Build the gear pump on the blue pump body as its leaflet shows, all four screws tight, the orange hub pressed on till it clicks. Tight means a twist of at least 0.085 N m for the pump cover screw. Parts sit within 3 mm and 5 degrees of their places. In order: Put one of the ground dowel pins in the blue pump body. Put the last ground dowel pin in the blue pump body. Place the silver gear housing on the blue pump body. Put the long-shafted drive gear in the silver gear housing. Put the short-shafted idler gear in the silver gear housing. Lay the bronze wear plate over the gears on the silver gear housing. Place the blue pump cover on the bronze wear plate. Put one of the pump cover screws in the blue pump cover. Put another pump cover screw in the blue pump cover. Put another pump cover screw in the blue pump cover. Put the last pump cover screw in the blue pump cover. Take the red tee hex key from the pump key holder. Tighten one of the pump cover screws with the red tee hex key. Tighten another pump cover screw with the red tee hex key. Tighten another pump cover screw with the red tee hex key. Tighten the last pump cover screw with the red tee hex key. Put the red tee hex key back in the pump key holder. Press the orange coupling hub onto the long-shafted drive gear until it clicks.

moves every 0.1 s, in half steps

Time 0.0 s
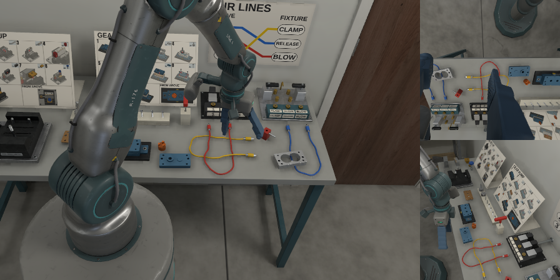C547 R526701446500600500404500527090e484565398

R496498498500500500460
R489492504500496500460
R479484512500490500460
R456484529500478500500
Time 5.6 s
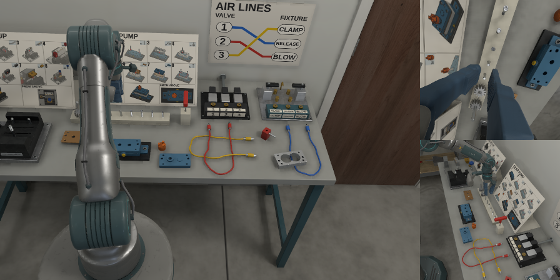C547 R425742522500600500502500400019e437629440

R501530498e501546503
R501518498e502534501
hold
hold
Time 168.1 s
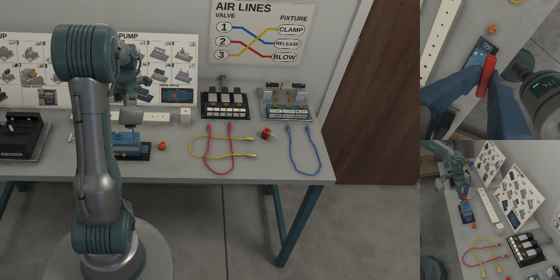C547 R447721474501600500533500406017e448602396

R492496498499618502500
R491496500500620500500
R493496501502620501500
R495496502502620501500
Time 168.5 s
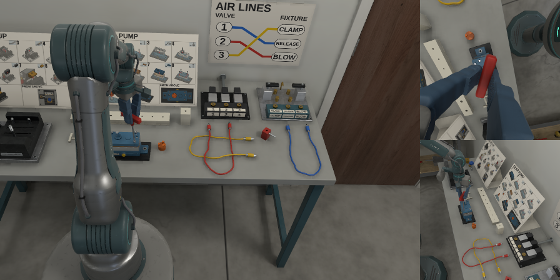C547 R445721474501600499439500421017e448602396

R496496504502618501500
R497496505500618500500
R499496506500620500500
R501496507500620500500
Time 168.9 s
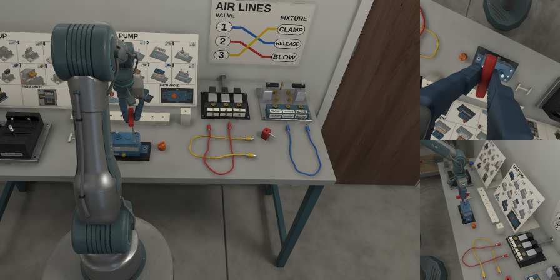C547 R444721476500600499400500497017e448603398

R502496505502620501500
R504496504503618499500
R505496503500618500500
R507498504500620500500
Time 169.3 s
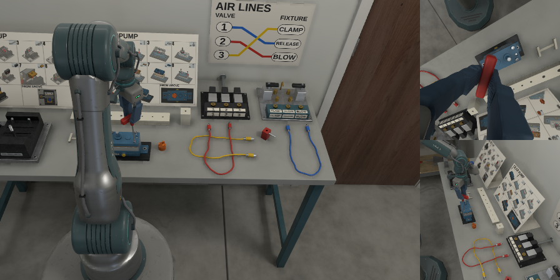C547 R445721478500600500434500575017e448603399

R508498502500620500500
R509498500500620500500
R508498497500620500500
R509498496500618500500
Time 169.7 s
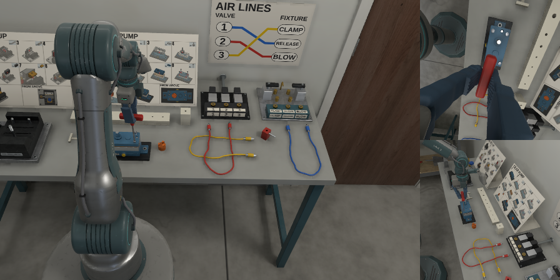C547 R447721478500600500518500598017e449603399

R508498493500618500500
R506498492500620500500
R504498491500616500500
R504498493500594500500
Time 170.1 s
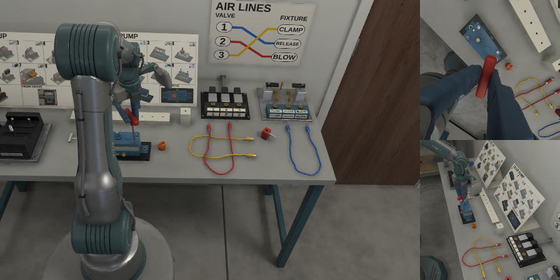C547 R449721477500600501587499549017e449603398

R501496494499568502500
R500492496499536502500
R499486497500508500500
R498486499500478500500
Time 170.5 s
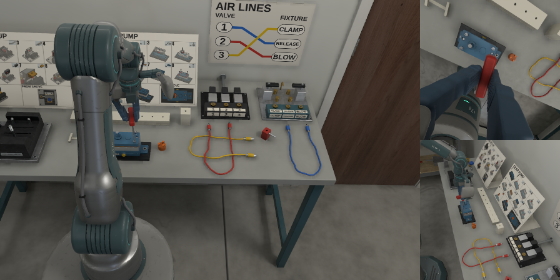C547 R449720476500600500598500521017e449602397

R500494500500450500500
R498498504500418500500
R496498504500394500500
R494498504500384500500
